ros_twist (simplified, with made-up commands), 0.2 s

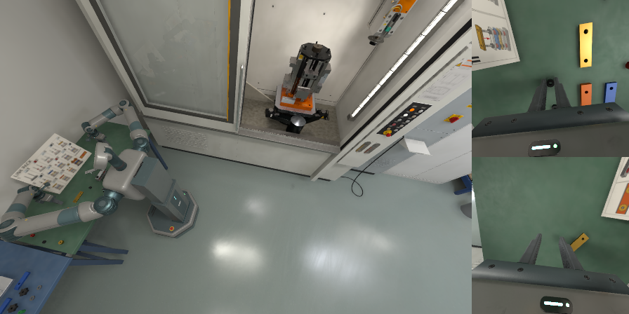R 581 -316 78, 0 0 -100, 100 -1 0, 46. L 673 245 24, 1 0 -100, -100 1 -1, 19. Base. Camera -731 395 1460, 5 -52 -85, -98 -18 5

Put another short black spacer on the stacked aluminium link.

right_twist: {linear: {x: 0.000, y: 0.002, z: 0.001}, angular: {x: 0.00, y: 0.00, z: 0.00}}
right_gripper: {position: 0.046}
left_twist: {linear: {x: -0.056, y: -0.155, z: 0.113}, angular: {x: 0.00, y: 0.00, z: 0.00}}
left_gripper: {position: 0.009}
cmd_vel: {linear: {x: 0.000, y: 0.000}, angular: {z: 0.00}}
